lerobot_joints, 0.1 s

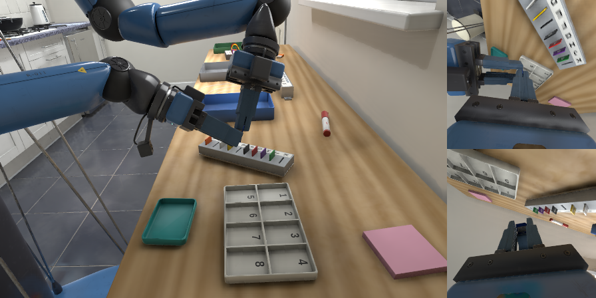R joints -48 -7 94 -52 -54 38, 476 16 98, 85 0 -52, -25 87 -42, 23. L joints -10 21 76 32 -106 -63, 497 31 117, -27 -47 -84, 93 10 -35, 1. Torso joints 766. Camera 492 -468 337, -6 88 -48, 100 3 -6
{"right_j1.pos": -48.4, "right_j2.pos": -6.7, "right_j3.pos": 94.3, "right_j4.pos": -52.0, "right_j5.pos": -54.3, "right_j6.pos": 38.2, "right_grip.pos": 25, "left_j1.pos": -9.5, "left_j2.pos": 20.7, "left_j3.pos": 76.3, "left_j4.pos": 31.9, "left_j5.pos": -106.5, "left_j6.pos": -63.1, "left_grip.pos": 1, "t1.pos": 766.0}

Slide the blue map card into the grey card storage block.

{"right_j1.pos": -48.4, "right_j2.pos": -6.7, "right_j3.pos": 94.3, "right_j4.pos": -52.0, "right_j5.pos": -54.2, "right_j6.pos": 38.1, "right_grip.pos": 43, "left_j1.pos": -9.5, "left_j2.pos": 20.7, "left_j3.pos": 76.2, "left_j4.pos": 32.0, "left_j5.pos": -106.5, "left_j6.pos": -63.1, "left_grip.pos": 0, "t1.pos": 766.0}
